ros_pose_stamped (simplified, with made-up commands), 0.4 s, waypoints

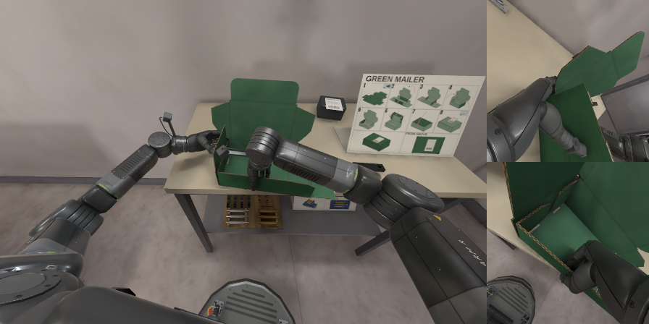R 431 68 899, -30 -6 -95, 93 19 -30, 0, tips 16 33 123, 21 47 124, 6 46 123, -11 45 119, -27 49 109. L 530 191 981, -14 -99 -6, -97 12 23, 96, tips 15 26 115, 21 -120 115, 3 -120 117, -12 -121 113, -28 -117 92. Base. Head 13 45. Camera 91 21 1385, 66 16 -73, 23 -97 -1
right_pose: {position: {x: 0.4310, y: 0.0677, z: 0.8985}, orientation: {x: -0.625, y: -0.766, z: 0.119, w: 0.098}}
right_gripper: {position: 0.0000}
right_thumb: {thumb_x: 0.0161, thumb_y: 0.0333, thumb_z: 0.1228}
right_index: {index_x: 0.0213, index_y: 0.0474, index_z: 0.1243}
right_middle: {middle_x: 0.0058, middle_y: 0.0463, middle_z: 0.1231}
right_ring: {ring_x: -0.0112, ring_y: 0.0449, ring_z: 0.1195}
right_little: {little_x: -0.0272, little_y: 0.0487, little_z: 0.1091}
left_pose: {position: {x: 0.5301, y: 0.1913, z: 0.9812}, orientation: {x: 0.537, y: -0.489, z: 0.389, w: 0.566}}
left_gripper: {position: 0.0960}
left_thumb: {thumb_x: 0.0155, thumb_y: 0.0262, thumb_z: 0.1146}
left_index: {index_x: 0.0213, index_y: -0.1200, index_z: 0.1152}
left_middle: {middle_x: 0.0035, middle_y: -0.1200, middle_z: 0.1170}
left_ring: {ring_x: -0.0124, ring_y: -0.1205, ring_z: 0.1131}
left_little: {little_x: -0.0284, little_y: -0.1174, little_z: 0.0919}
base: {forward: 0.0000, left: 0.0000, turn_left: 0.000}
head: {pan: 0.229, tilt: 0.782}

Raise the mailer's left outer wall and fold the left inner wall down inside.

right_pose: {position: {x: 0.4346, y: 0.0690, z: 0.8955}, orientation: {x: -0.623, y: -0.764, z: 0.130, w: 0.106}}
right_thumb: {thumb_x: 0.0180, thumb_y: 0.0588, thumb_z: 0.1129}
right_index: {index_x: 0.0190, index_y: 0.0324, index_z: 0.1165}
right_middle: {middle_x: 0.0046, middle_y: 0.0377, middle_z: 0.1177}
right_ring: {ring_x: -0.0122, ring_y: 0.0459, ring_z: 0.1195}
right_little: {little_x: -0.0271, little_y: 0.0487, little_z: 0.1091}
left_pose: {position: {x: 0.5247, y: 0.1719, z: 0.9739}, orientation: {x: 0.594, y: -0.470, z: 0.451, w: 0.472}}
left_gripper: {position: 0.0958}
left_thumb: {thumb_x: 0.0150, thumb_y: 0.0262, thumb_z: 0.1152}
left_index: {index_x: 0.0209, index_y: -0.1197, index_z: 0.1159}
left_middle: {middle_x: 0.0034, middle_y: -0.1199, middle_z: 0.1171}
left_ring: {ring_x: -0.0125, ring_y: -0.1205, ring_z: 0.1131}
left_little: {little_x: -0.0282, little_y: -0.1175, little_z: 0.0917}
base: {forward: 0.0002, left: -0.0002, turn_left: 0.000}
